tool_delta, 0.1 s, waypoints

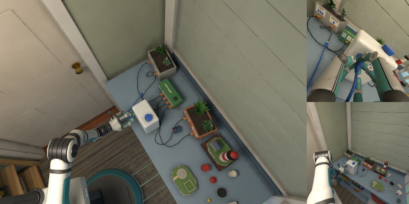R -198 1307 347, 83 21 52, 45 30 -84, 11, tips 0 -13 145, 15 -5 143, 6 13 146, -7 10 143, -10 -5 144. Base. Camera 1474, -4 95 32, 100 4 0

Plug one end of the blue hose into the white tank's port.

R500500500500500500489t500515491i483506489m488478483r510486489l518508487 B500500500
